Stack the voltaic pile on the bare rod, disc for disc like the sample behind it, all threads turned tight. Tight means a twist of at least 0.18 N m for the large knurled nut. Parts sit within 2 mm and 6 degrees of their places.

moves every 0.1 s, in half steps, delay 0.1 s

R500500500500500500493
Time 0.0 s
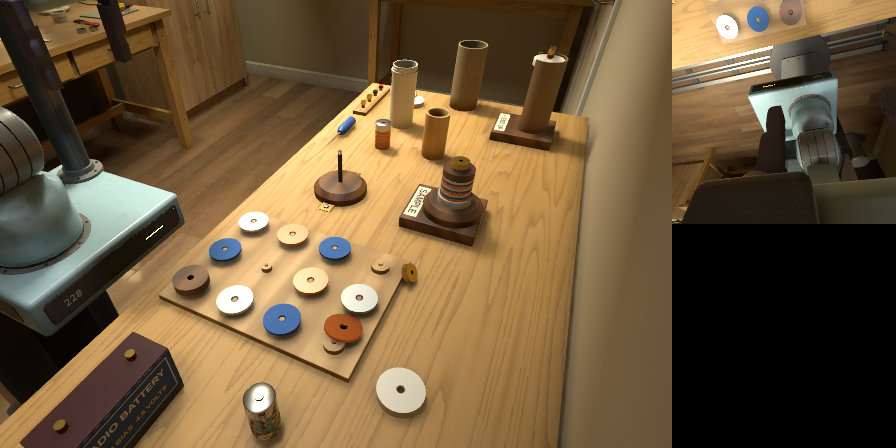C539 R441536365499600500457500410072e365475393

R507508496
R522520489
R540538477
R558554467
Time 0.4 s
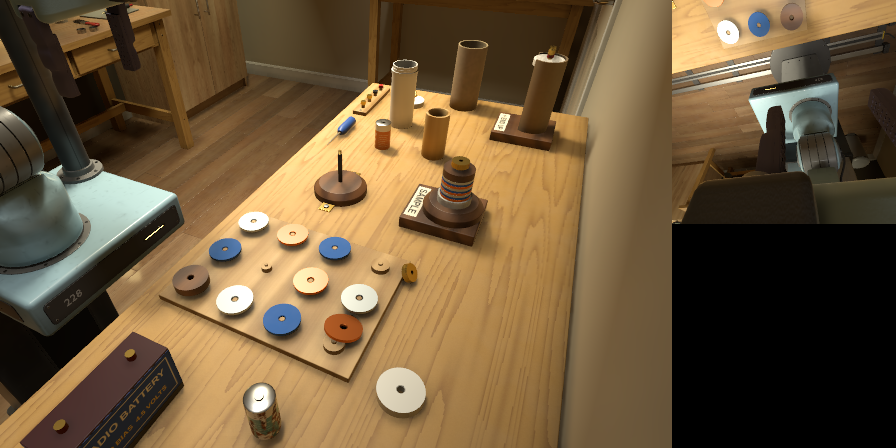C539 R445539363499600500457500410065e368475392

R570566463
R573568460
R571568460
R573570460
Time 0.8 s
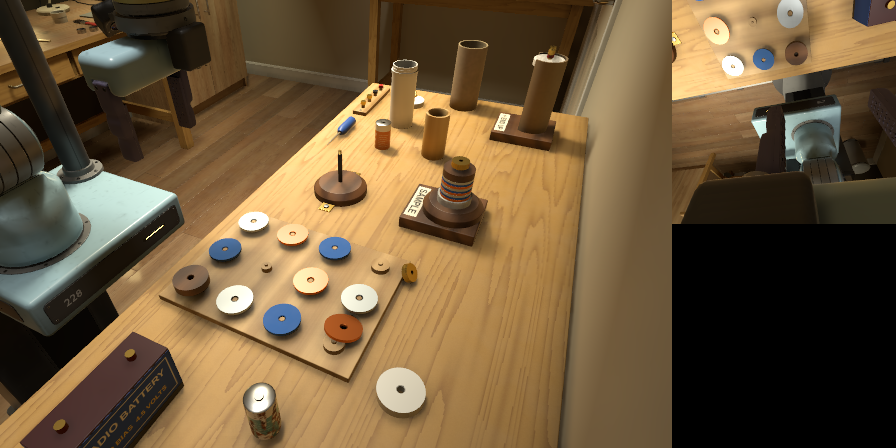C539 R459553355499600500457500410065e384476385

R573570460
R573568460500502498500
R573568460
R575570457
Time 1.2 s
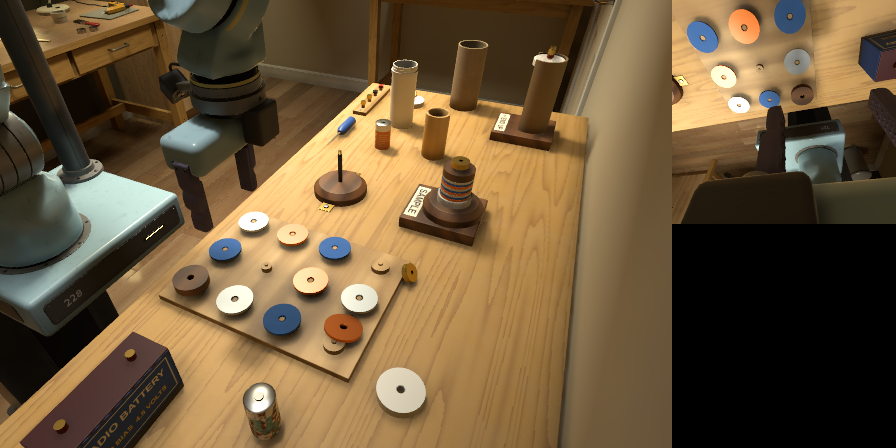C539 R475568347499600500457500410065e402483376

R573568458
R573568460
R573568460500500498500
R575570459
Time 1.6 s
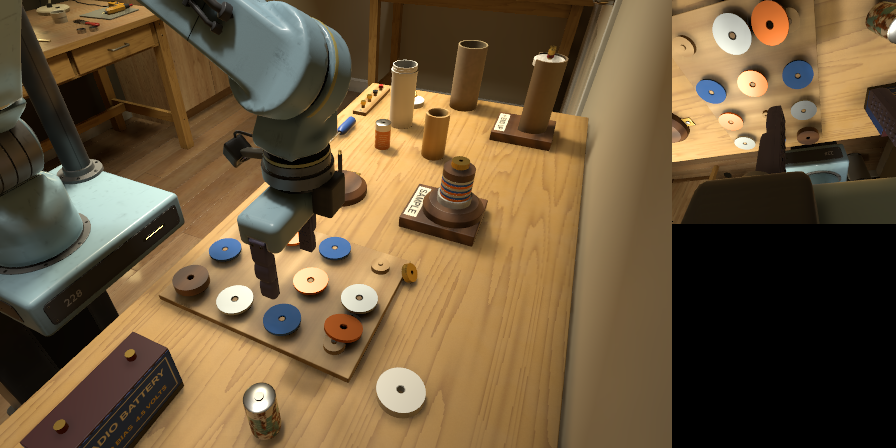C539 R491583339499600500457500410065e420494367

R573568458
R573568458
R573568460500502498500
R572566462
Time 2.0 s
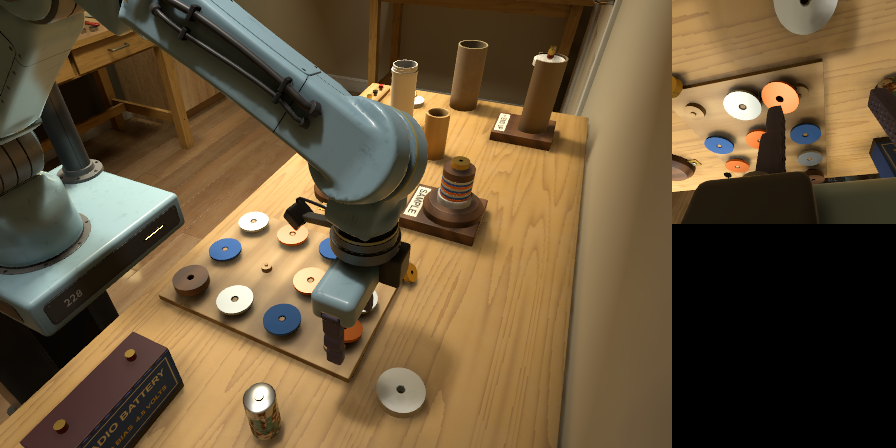C539 R506598330499600500457500410065e436510359

R562558466
R546542474
R525522484
R511508494
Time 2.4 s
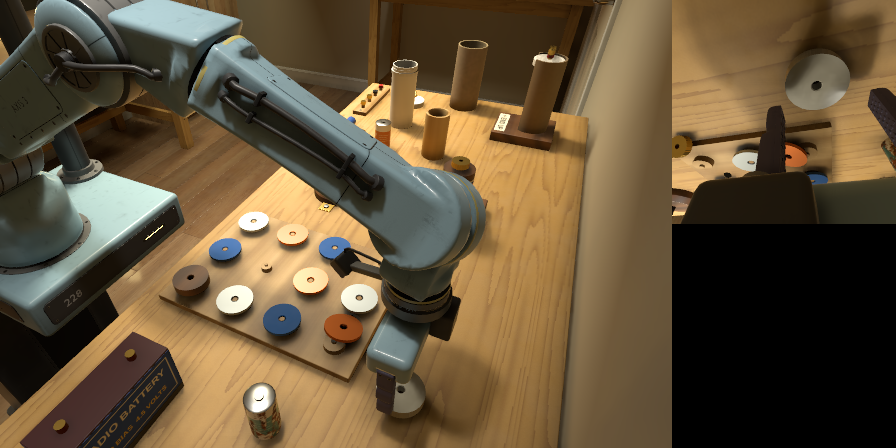C539 R518609324500600500456500410065e447527354

hold
hold
R500502502
R498510502
R497520503
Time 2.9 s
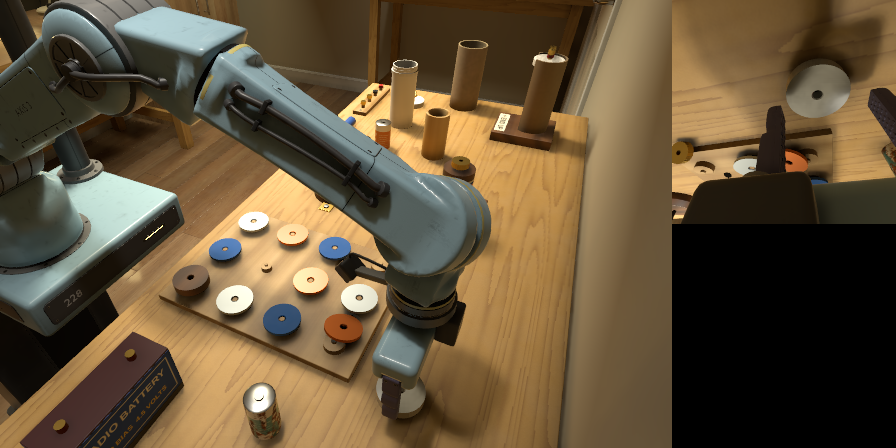C539 R518610323500600500456500410065e448529354

R498524500
R500522498
R500516498
R497510497
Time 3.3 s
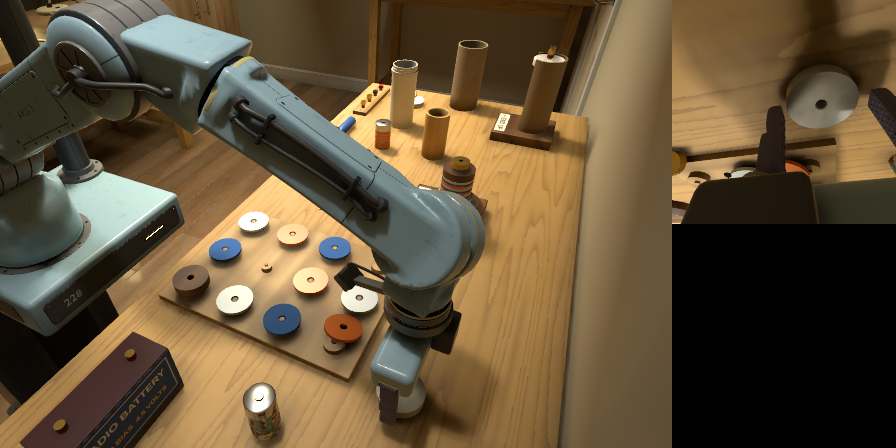C539 R518614324500600500456500410065e449530353

hold
R500502500
R502500500500500500485
R500500500
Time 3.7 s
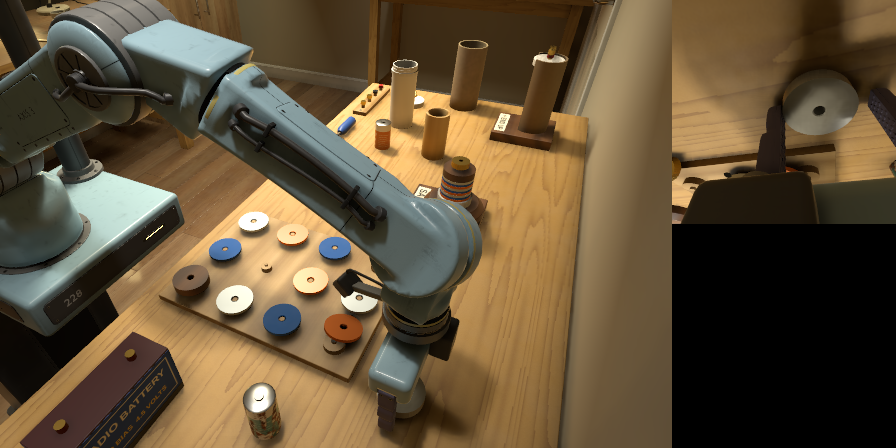C539 R518616323500600500456500410065e449531353

hold
R500500500
hold
hold
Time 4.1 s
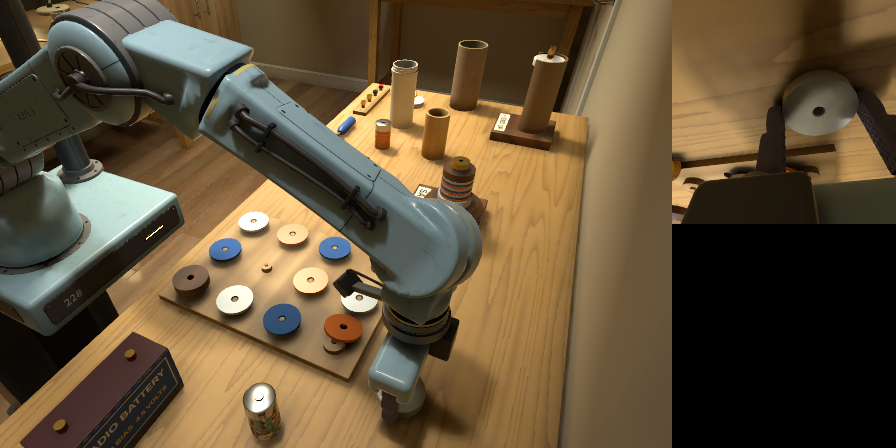C539 R518616323500600500456500410055e449531353

hold
R500500500500500500490
hold
hold
hold
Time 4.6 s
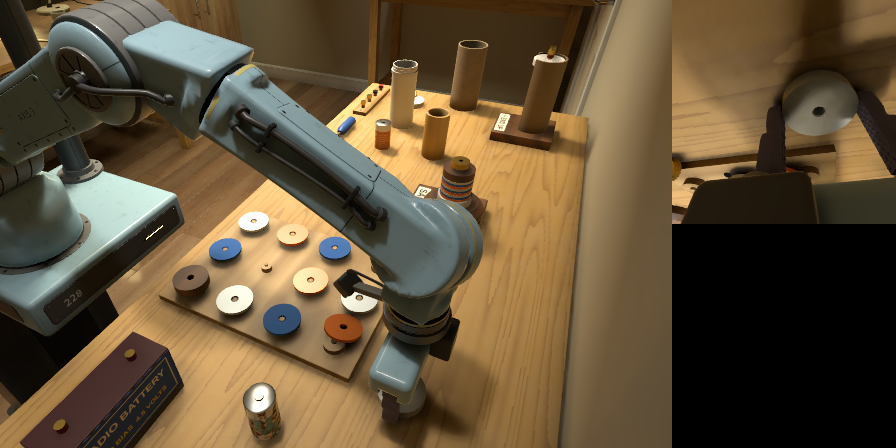C539 R518616323500600500456500410054e449531353

hold
R500480500
R497460507
R495444532
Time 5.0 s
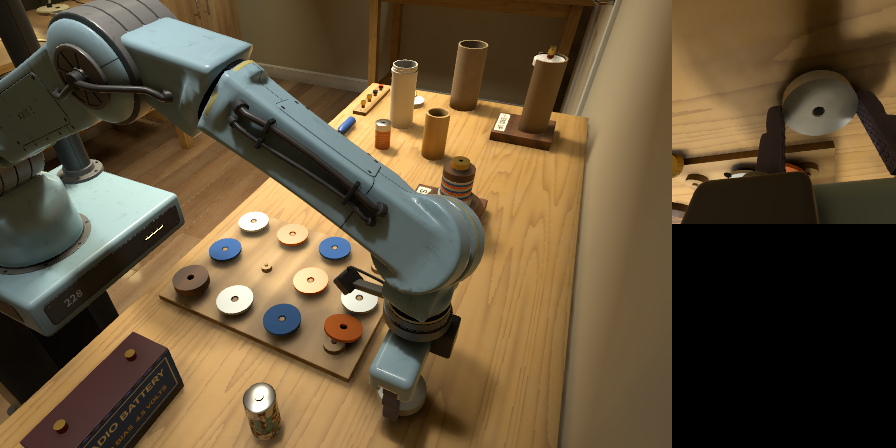C539 R518613323500600500456500410054e448530353

R491444561
R486456587
R483472602
R483480604
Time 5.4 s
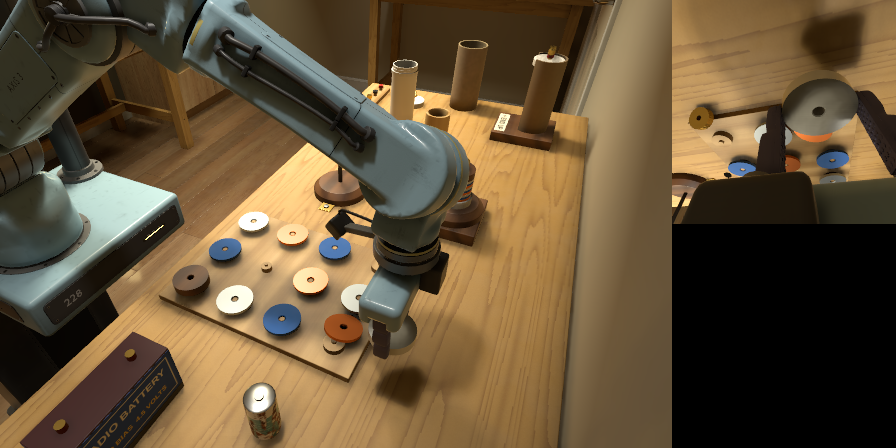C539 R515603338500600500456500410054e445519360

R485480603
R484478606
R483480604
R483480604
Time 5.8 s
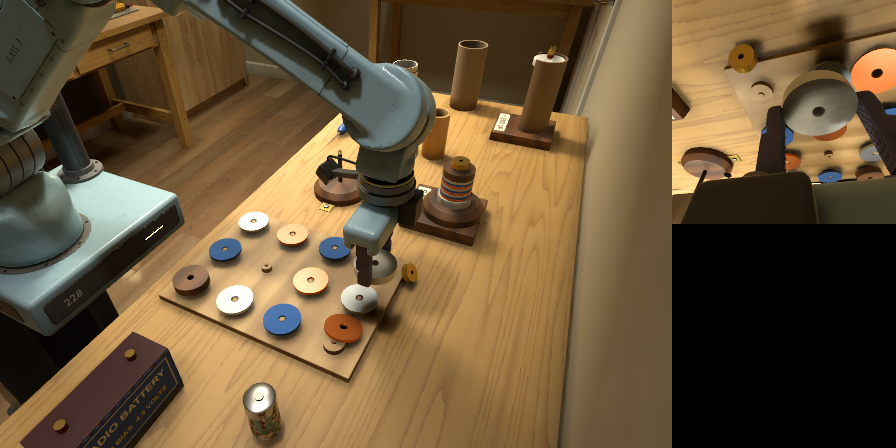C539 R512599360500600500456500410054e441509373

R484480606
R483480604
R483480604
R483480604
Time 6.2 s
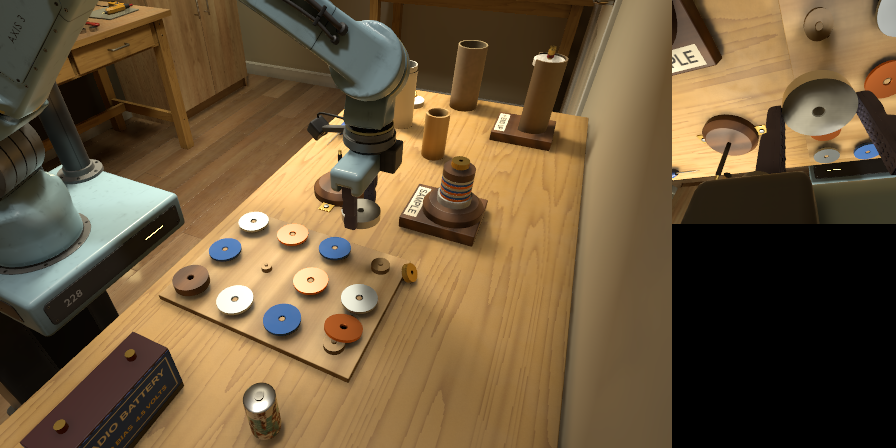C539 R508594383500600500456500410054e436503385

R483482604
R483486604
R483488604
R484494606
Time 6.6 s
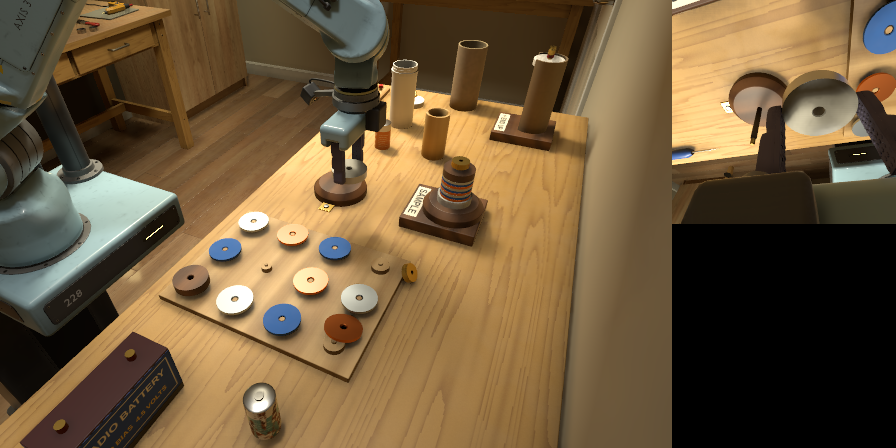C539 R504591405500600500456500410054e433499395

R484498599
R488502578
R492504551
R497502525502498502500
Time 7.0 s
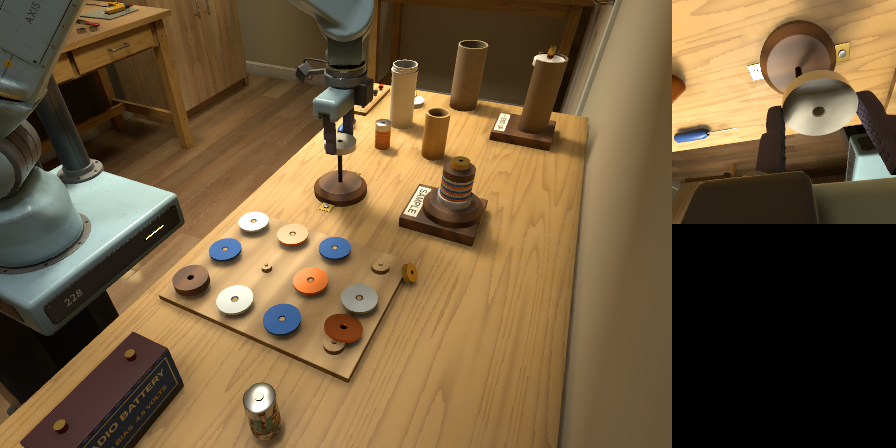C539 R501590424500600499456500410054e431499405

hold
R500500500500500500500
hold
hold
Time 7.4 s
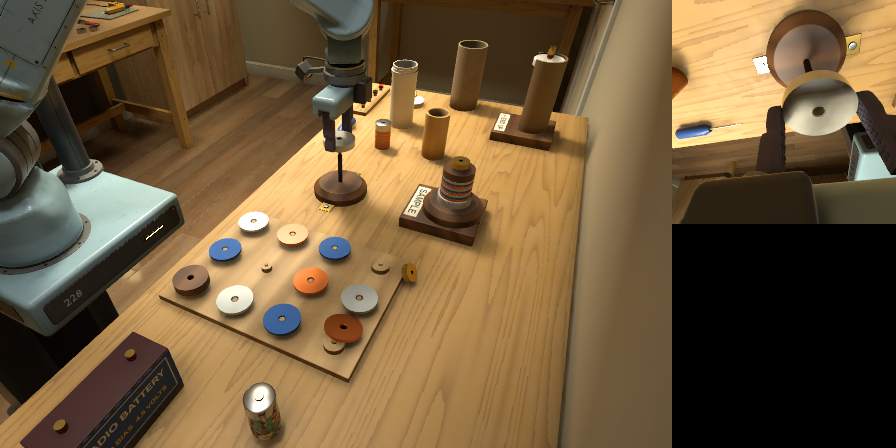C539 R501591426500600500456500410054e431499407

R500504498
R500512498
R502518498
R500520498
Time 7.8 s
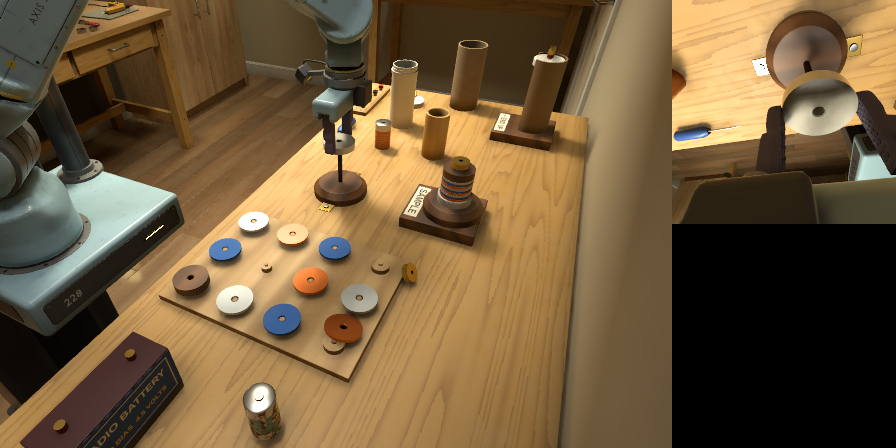C539 R501593426500600500456500410054e432500407

R500530500
R500540500
R502546500
R500546500
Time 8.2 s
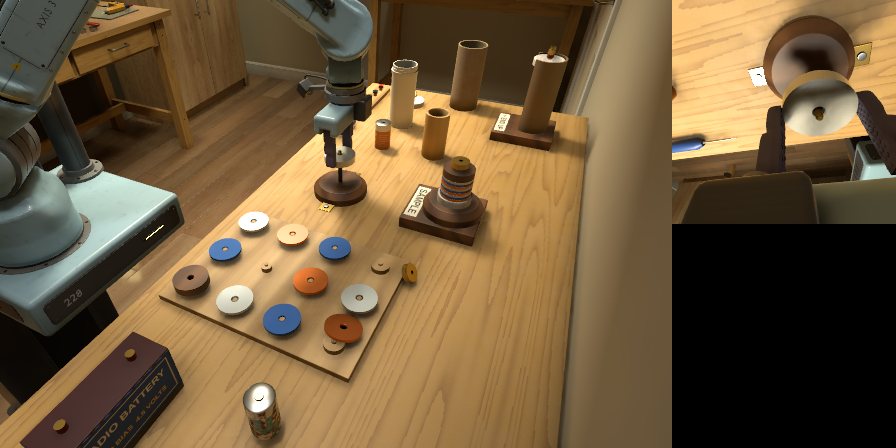C539 R501600426500600500456500410054e434502407

R500546500
R500544500
R500528500
R500512500
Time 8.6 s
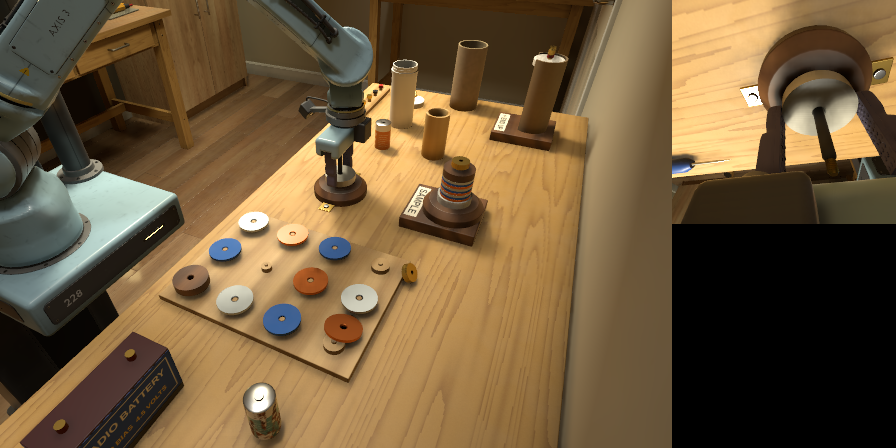C539 R501609426500600500456500410054e438506408

R500502500
hold
hold
R500500500500500500510
R500500500500500500508
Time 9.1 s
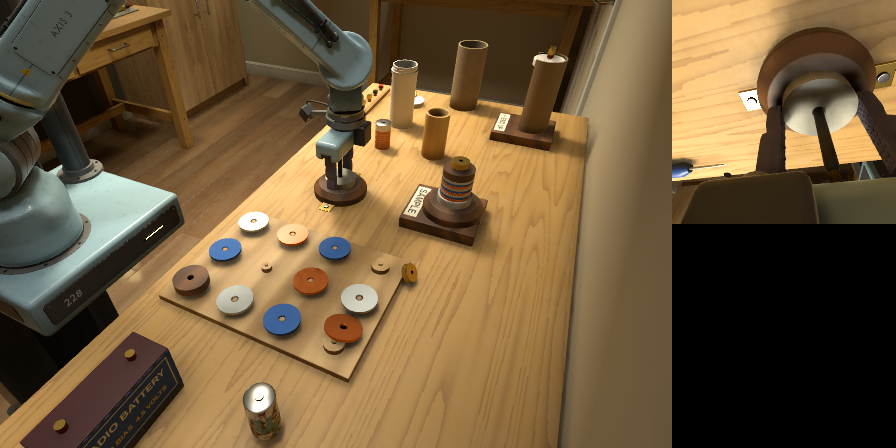C539 R501610426500600500456500410054e439507408

hold
hold
R500494502
R501482504
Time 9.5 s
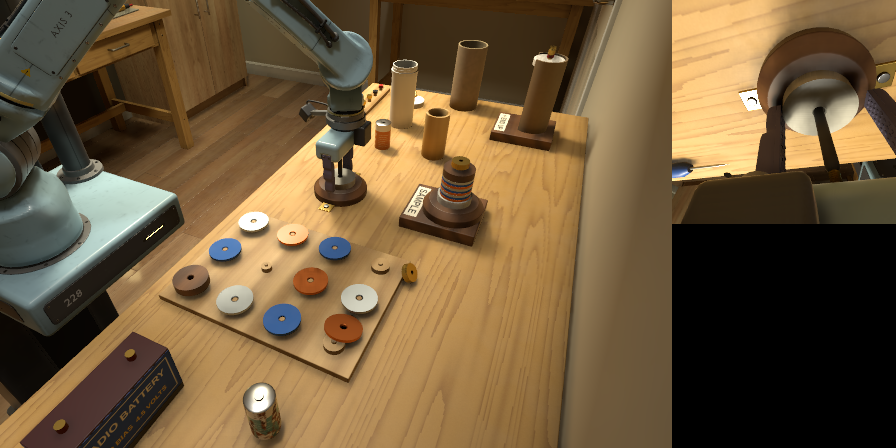C539 R501610426500600500456500410062e439507408

R501456504
R500424500
R498416482500494502500
R496436452499482504500
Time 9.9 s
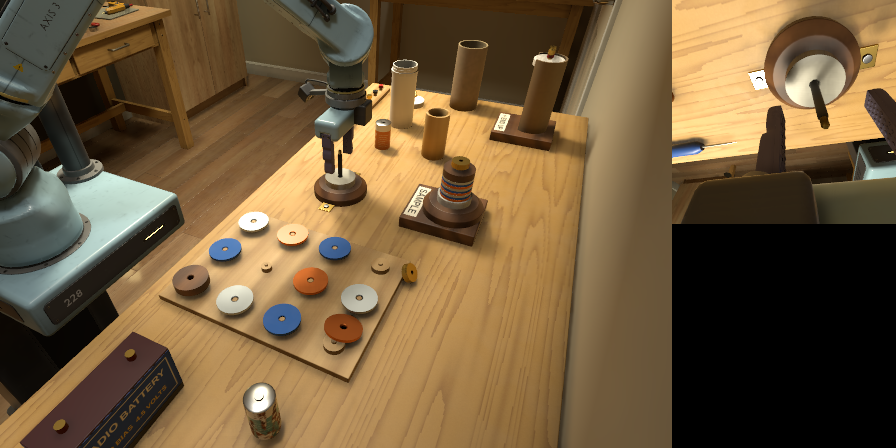C539 R501598426500600500457500410062e435503408

R496464425497474505496
R493490409497470507500
R492506406495468507500
R493516409495466507500
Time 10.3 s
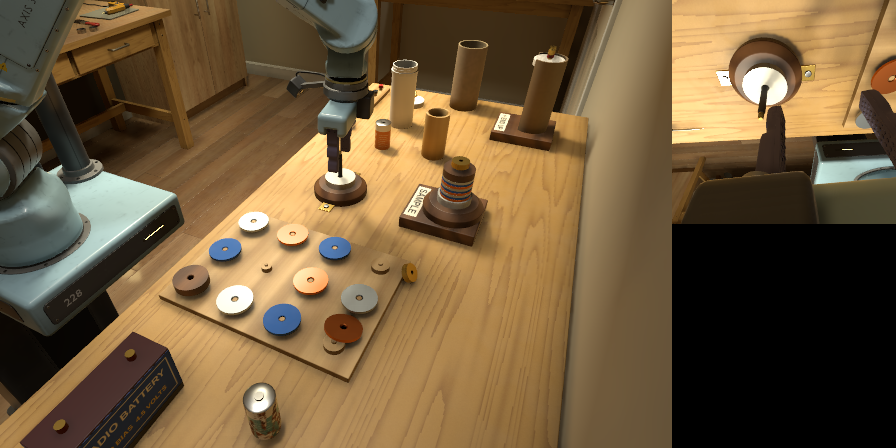C539 R500592410496600498475497403058e432499399

R491518410496464509500
R492520406496464509500
R494520403495464507500
R493520399495464507500
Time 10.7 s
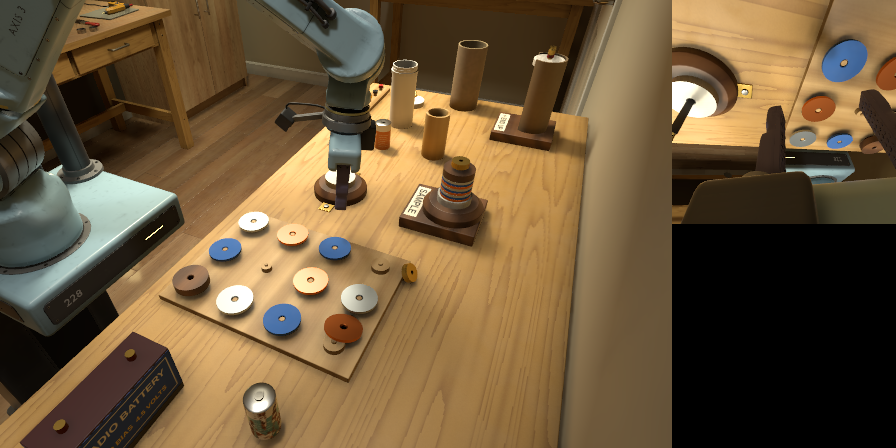C539 R498596390491599493502493400058e433500390

R493520401496464509500
R494520403496464509500
R492520406495464507500
R493518408495464507500
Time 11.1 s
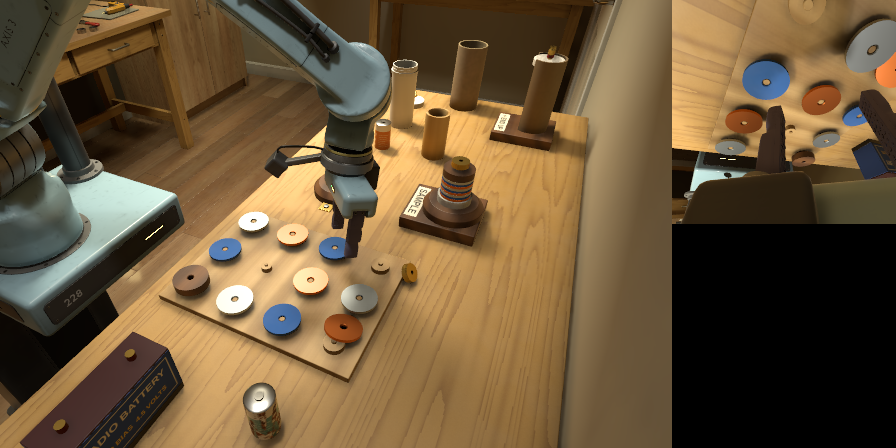C539 R497600368487598488529492405058e435503380

R494522413495466507500
R495528417495472507500
R495530429497478505500
R496528444498484502500
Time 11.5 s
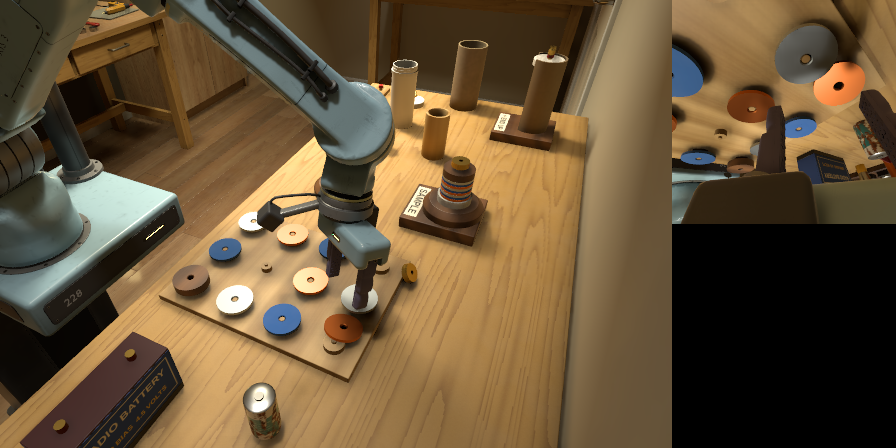C539 R496605350485597482551492414058e437506371

R497520466498490500500
R499510486
hold
R500498500500500500500
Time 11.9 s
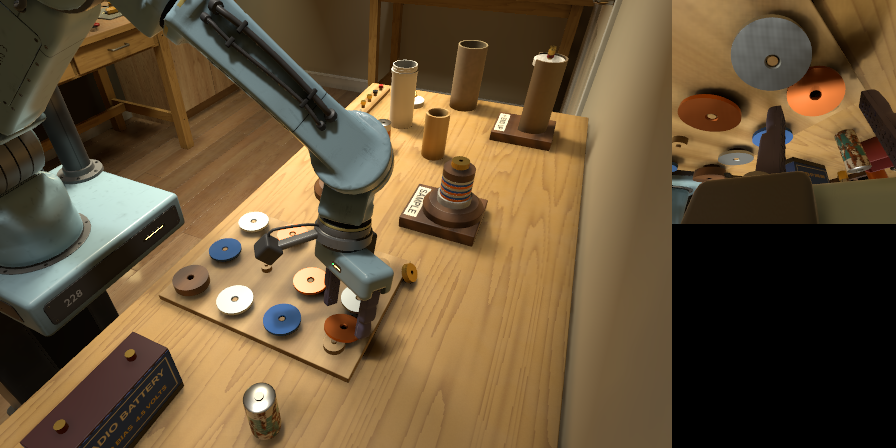C539 R495609344486597480557492418058e438509367

hold
R500500500
R500502500500496500500
R498504498502490502500
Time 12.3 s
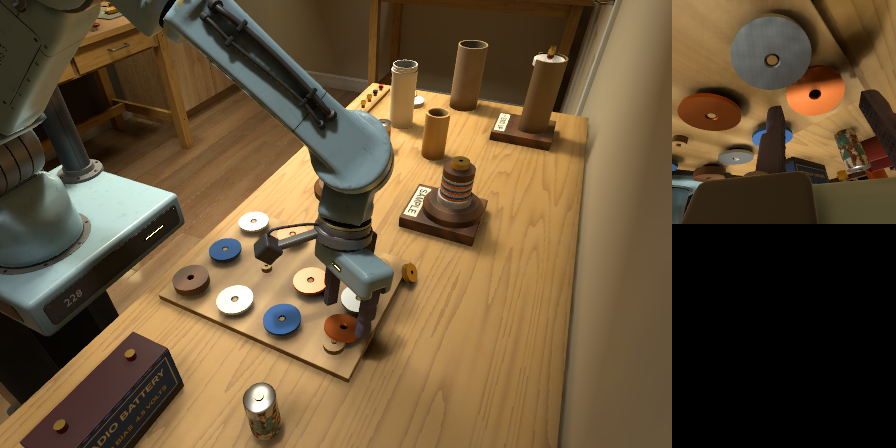C539 R495609344486597480557492418058e438509367

R497508497503488503500
R497510497500490502500
R497514497500494502500
R497514497
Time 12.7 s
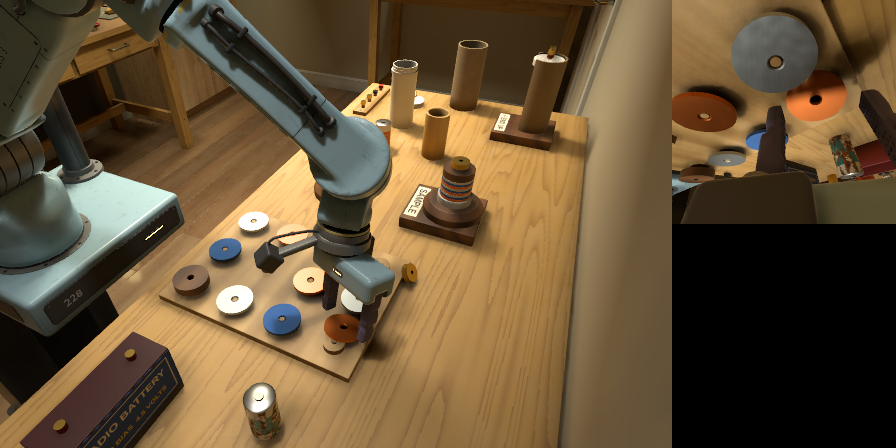C539 R495611343486597480563493423058e438509365

R499514494
R499510496
hold
R502502498
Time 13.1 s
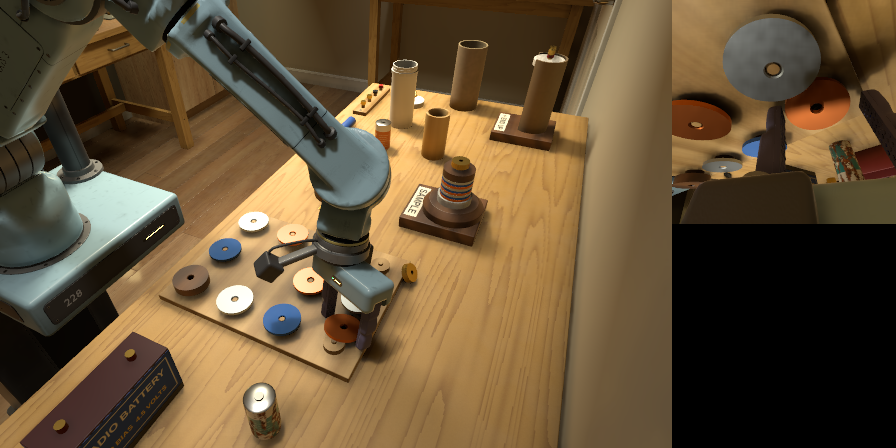C539 R494613342485597480564494423058e439511365

R502500498500500498485
hold
R500498500500500500500
hold
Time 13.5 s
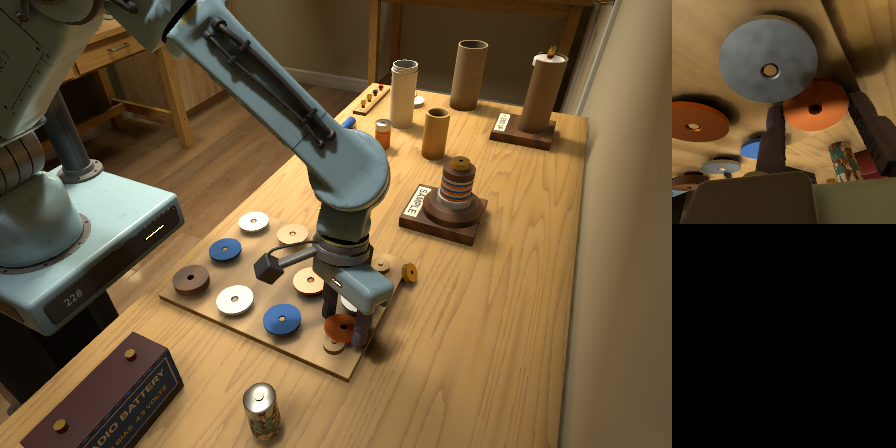C539 R494613342486597480563494423049e439511364

hold
hold
R503482505500504500490
R507462513502508498500
R508450529501512496500
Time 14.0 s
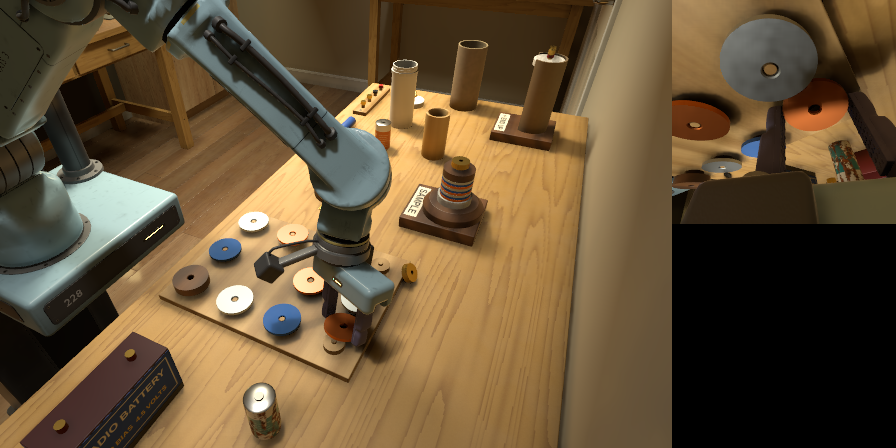C539 R495612342485597481563494422049e439510365

R508450545501518496500
R507462562503526495500
R505474573503532495500
R505484579503534493500
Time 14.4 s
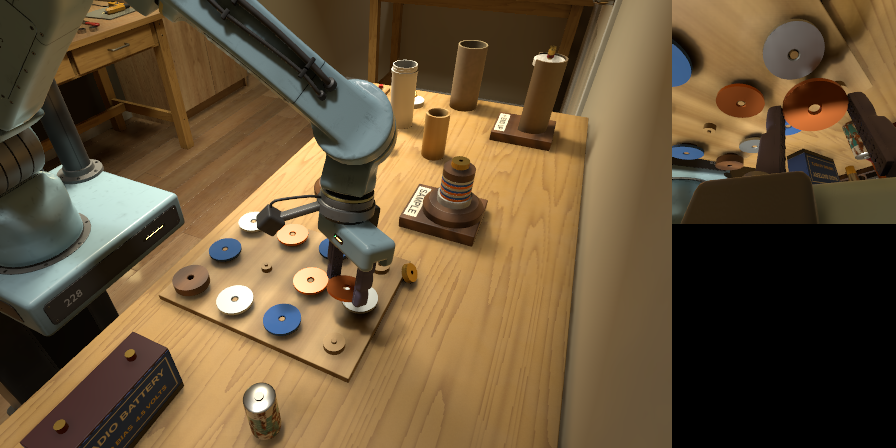C539 R496602351486598484551493414049e436505370

R504484585503534493500
R504482587505536493500
R506482587505536493500
R505482583503534493500
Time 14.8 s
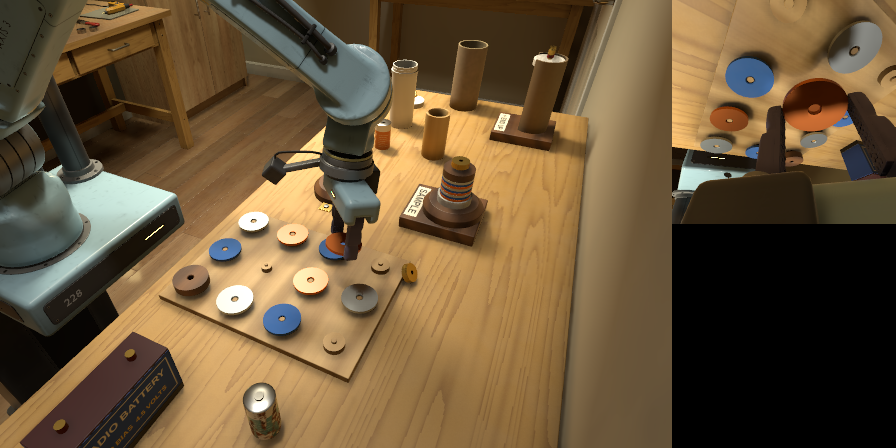C539 R497598369488599489527493404049e435502379

R504482587503534493500
R506482587505534493500
R506482585505534493500
R506484574503534493500
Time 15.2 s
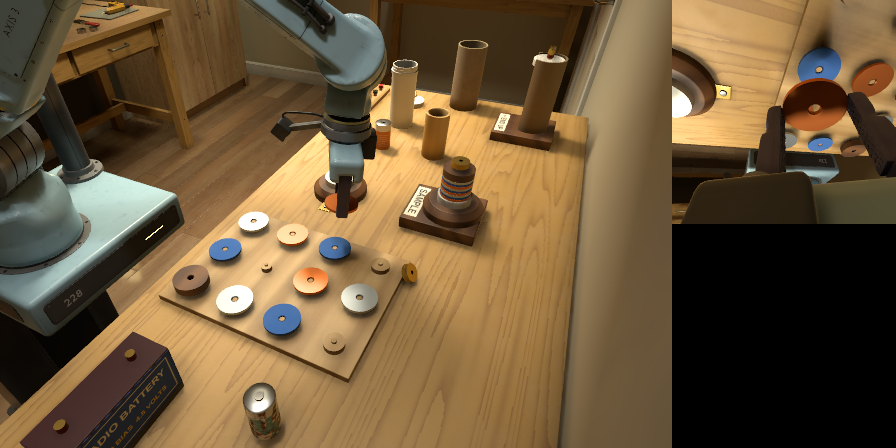C539 R498594388491599494500494400049e433499388

R504488567503534493500
R506492566503530493500
R506492576503528493500
R505496591503526493500
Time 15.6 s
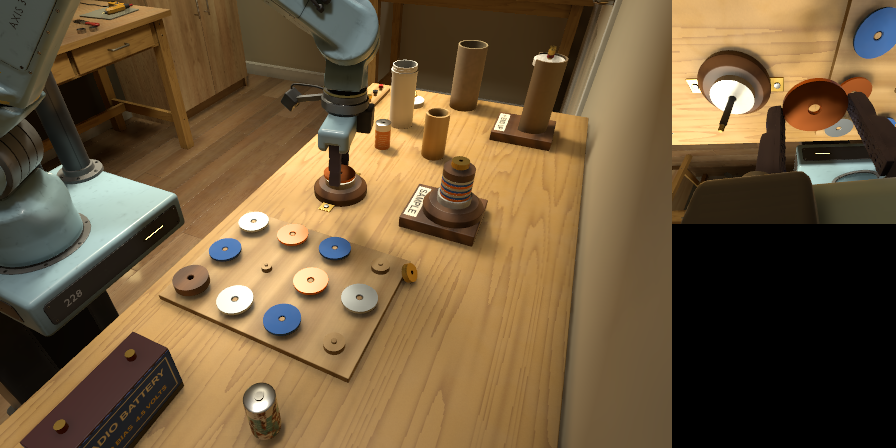C539 R499592403496600498476497403049e431498395

R506498595503522495500
R506502576503518497500
R503504553502514498500
R502502526
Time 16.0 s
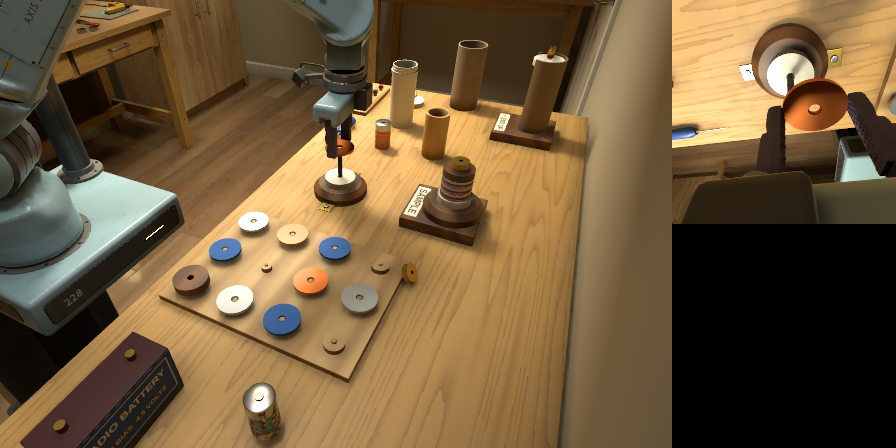C539 R500591422499600500459499409049e431499405

hold
hold
hold
R498506500
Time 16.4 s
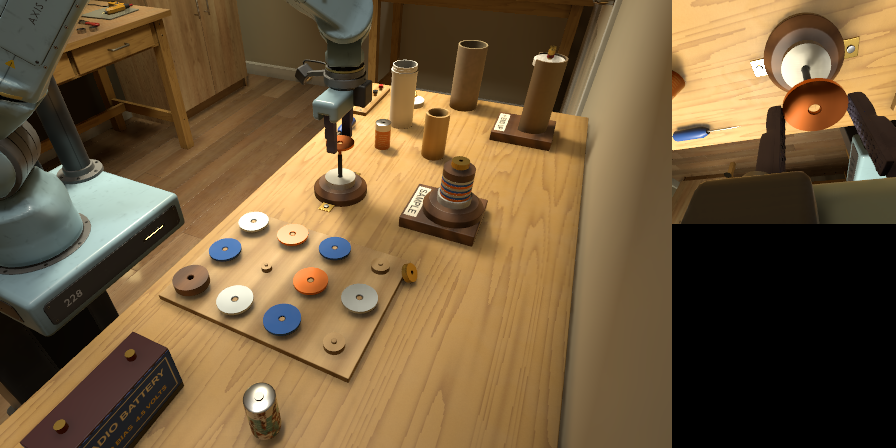C539 R501592425500600500457500410049e432499407

R498512500500502500500
R500518502
R500520502
R500534500
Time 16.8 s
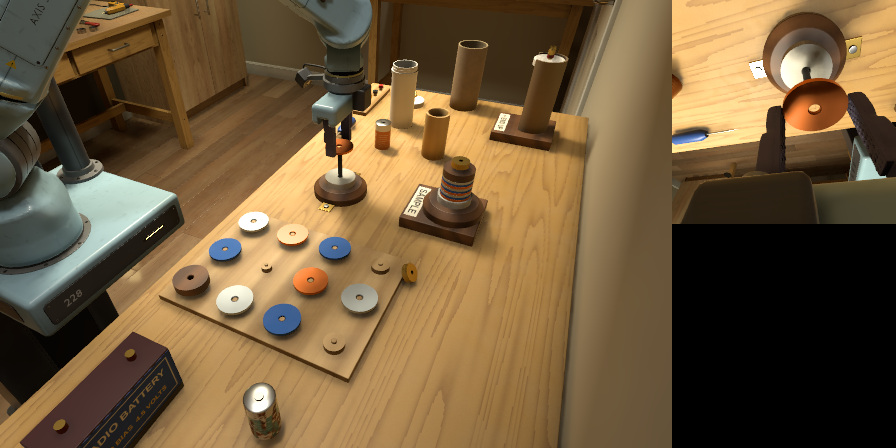C539 R500594426500600500456500410049e432500407

R500548498
R500556500
R500552500
R500534500
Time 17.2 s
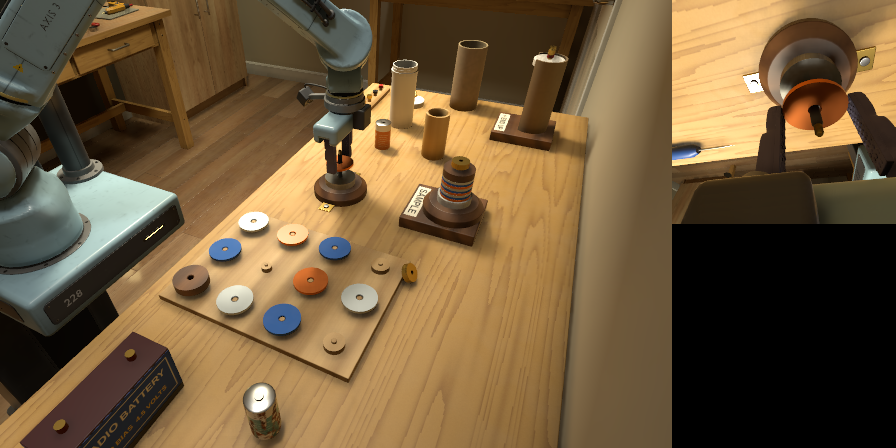C539 R500604426500600500456500410049e436504408

R500514500
hold
R500502500
hold
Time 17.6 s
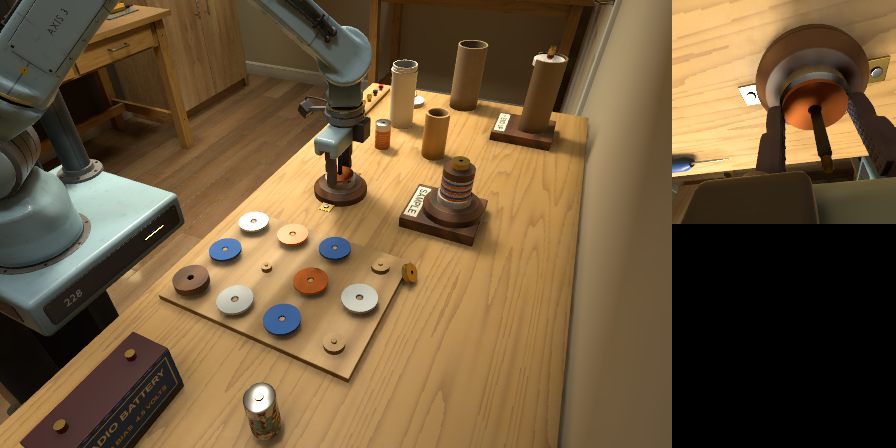C539 R500608426500600500456500410049e438506408

hold
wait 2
R500500500500500500510
R500500500500500500509
hold
